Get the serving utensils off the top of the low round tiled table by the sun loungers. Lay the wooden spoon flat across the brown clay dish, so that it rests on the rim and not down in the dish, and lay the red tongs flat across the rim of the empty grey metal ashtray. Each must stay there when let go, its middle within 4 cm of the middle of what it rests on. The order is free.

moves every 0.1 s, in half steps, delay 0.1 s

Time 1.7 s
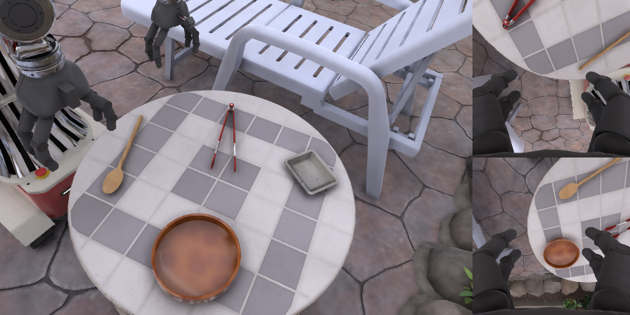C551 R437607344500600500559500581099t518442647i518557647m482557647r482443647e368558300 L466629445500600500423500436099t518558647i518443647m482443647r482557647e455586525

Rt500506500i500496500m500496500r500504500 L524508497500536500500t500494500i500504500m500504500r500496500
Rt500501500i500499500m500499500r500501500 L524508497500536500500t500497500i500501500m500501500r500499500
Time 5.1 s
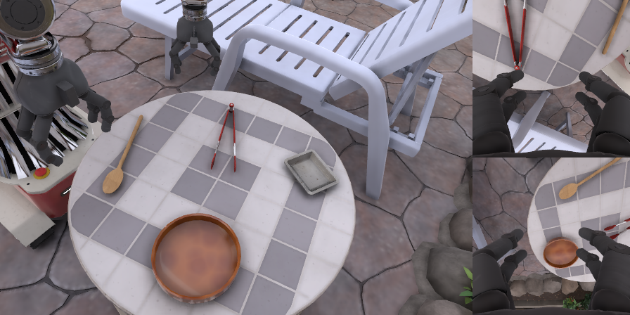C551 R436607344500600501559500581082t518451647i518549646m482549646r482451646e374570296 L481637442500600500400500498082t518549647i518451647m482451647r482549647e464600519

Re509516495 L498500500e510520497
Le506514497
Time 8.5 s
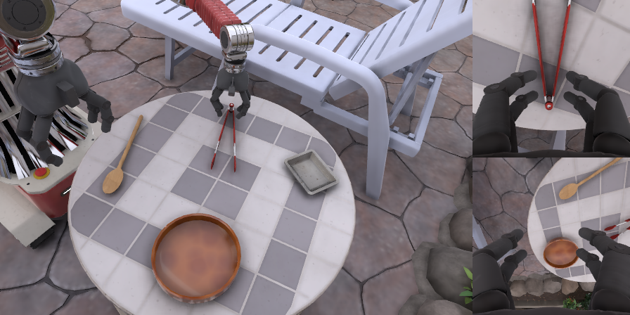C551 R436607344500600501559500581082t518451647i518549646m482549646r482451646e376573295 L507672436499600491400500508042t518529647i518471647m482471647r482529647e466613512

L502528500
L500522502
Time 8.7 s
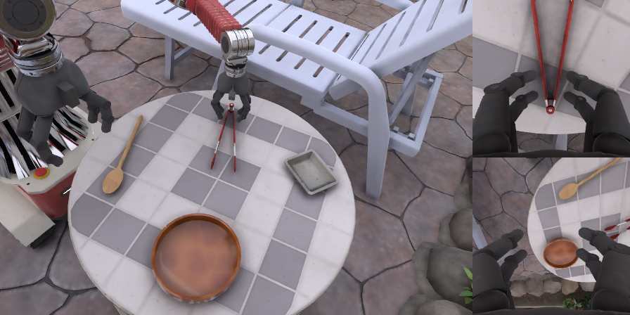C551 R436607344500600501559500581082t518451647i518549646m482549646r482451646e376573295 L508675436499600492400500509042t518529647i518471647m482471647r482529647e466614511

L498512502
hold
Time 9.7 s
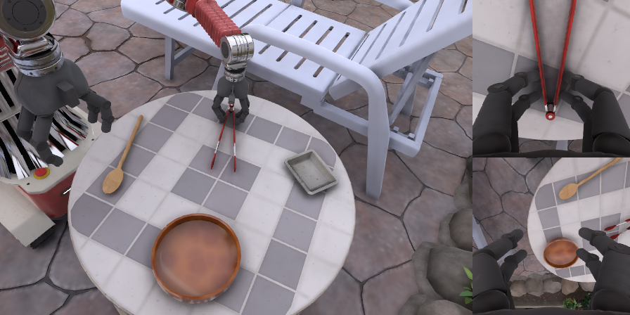C551 R436607344500600501559500581082t518451647i518549646m482549646r482451646e376573295 L508678436499600492400500509030t518522647i518476647m482477647r482523647e466616511

Lt500500499m500506500r500494500
Lm500503500r500494500
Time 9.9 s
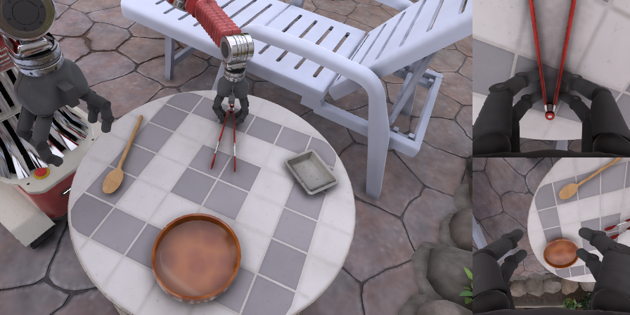C551 R436607344500600501559500581082t518451647i518549646m482549646r482451646e376573295 L508678436499600492400500509029t518521648i518477647m482480647r482520647e466616511

Lm500500499r500494500
Lt500491498i500511497m500510497r500491497
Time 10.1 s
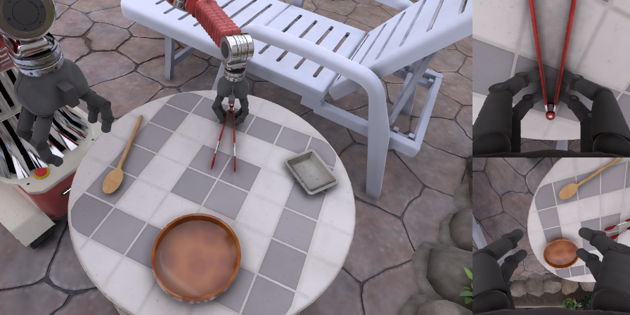C551 R436607344500600501559500581082t518451647i518549646m482549646r482451646e376573295 L508678436499600492400500509030t518522647i518477647m482481647r482518647e466616511

Lt500480492i500527489m500526488r500477488
Lt500472487i500540479m500540478r500464478
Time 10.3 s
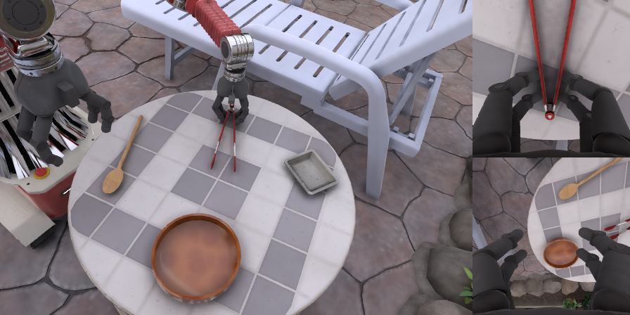C551 R436607344500600501559500581082t518451647i518549646m482549646r482451646e376573295 L508678436499600492400500509026t518520647i518478647m482482647r482516647e466616511

L500492500t500474486i500538478m500539475r500462476
L500484500t500480489i500528484m500535478
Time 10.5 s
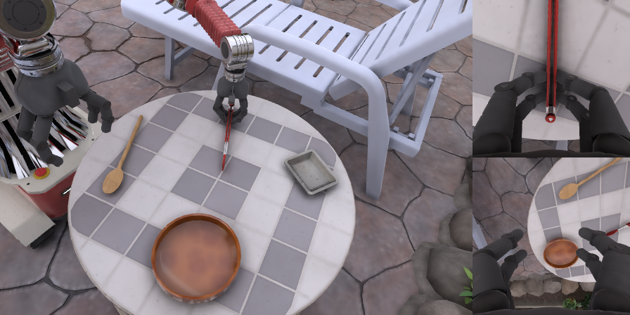C551 R436607344500600501559500581082t518451647i518549646m482549646r482451646e376573295 L508678436499600492400500509008t518512644i518488644m482488644r482513645e466616511

L500472500t500485493i500520490m500528485r500471484
L498460500t500488495i500517492m500524488r500474487
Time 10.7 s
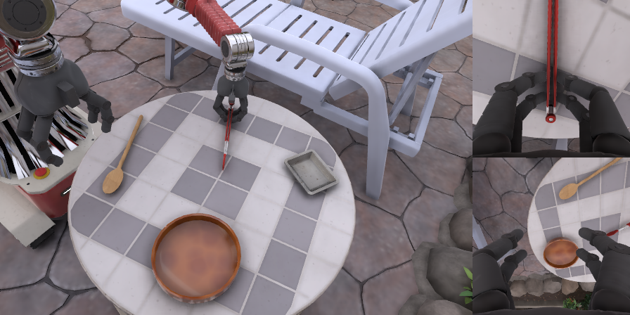C551 R436607344500600501559500581082t518451647i518549646m482549646r482451646e376573295 L508676436499600492400500509008t518512644i518488644m482488644r482512644e466616511

L498450500
L500442500t500485493i500521490m500528485r500471484
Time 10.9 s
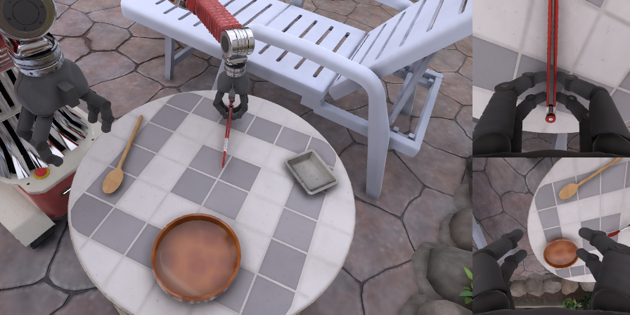C551 R436607344500600501559500581082t518451647i518549646m482549646r482451646e376573295 L508672436499600492400500509008t518512644i518488644m482488645r482513645e466614511

L500454500t500482490i500525486m500532481r500467480
L500474500t500480489i500528484m500535478r500464477
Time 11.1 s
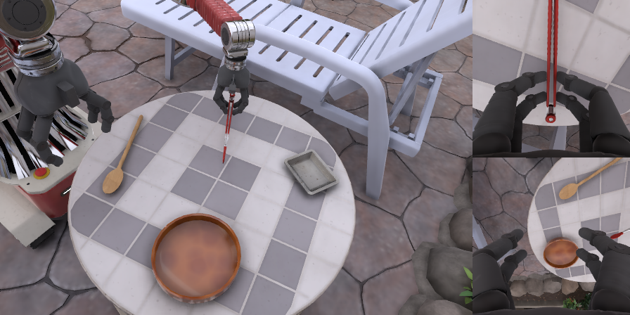C551 R436607344500600501559500581082t518451647i518549646m482549646r482451646e376573295 L508667436499600492400500509008t518512644i518488644m482488644r482513645e467613512

hold
hold
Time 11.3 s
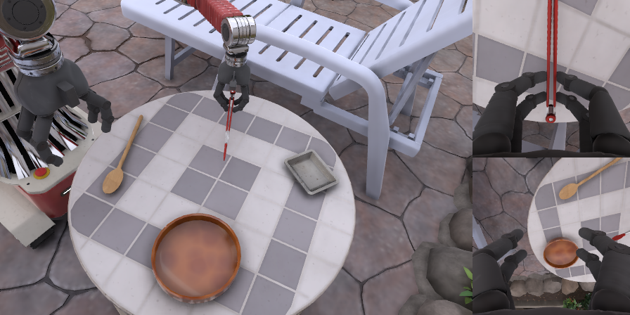C551 R436607344500600501559500581082t518451647i518549646m482549646r482451646e376573295 L508665436499600492400500509008t518512644i518488644m482488644r482512645e467612512

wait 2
Rt500504500i500496500m500496500r500504500 L509496493498496500500
Rt500508496i500492496m500492496r500508496 L522494483498492498500
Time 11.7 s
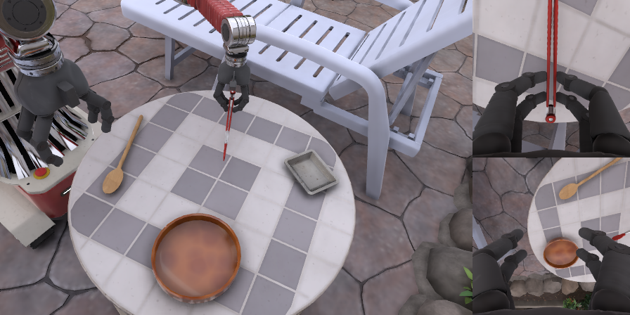C551 R436607344500600501559500581082t518451647i518549646m482549646r482451646e376573295 L508665436499600492400500509008t518512644i518488644m482488644r482512645e467612511

Rt500511492i500489492m500489492r500511492 L542494468498484498500
Rt500511488i500489488m500489488r500511488 L557496456498478498500e526516438
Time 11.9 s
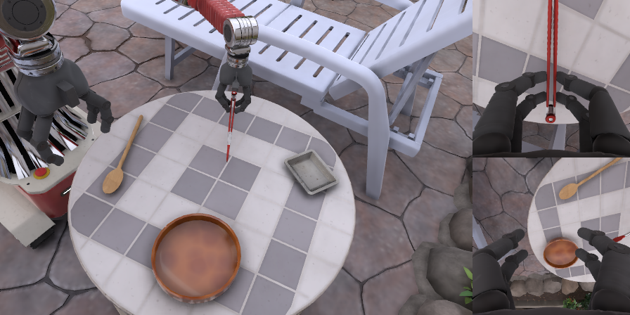C551 R436607344500600501559500581074t518455646i518545645m482545645r482455645e376573295 L510665434500600491400500506008t518512644i518488644m482488644r482512645e468613509

Rt500510488i500490488m500490488r500510488 L568496448498472500500
Rt500509492i500490492m500490492r500510492 L569494446498468498500
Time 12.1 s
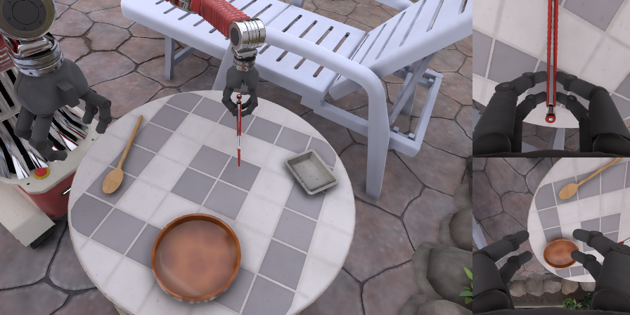C551 R436607344500600500559500581058t518463639i518537639m482537639r482463639e376573295 L515665430500600491400500499008t518512644i518488644m482488644r482512645e470615503

Rt500506496i500490496m500490496r500510496 L565494447498466498500
Ri500490499m500490499r500510499 L562496451498466498500
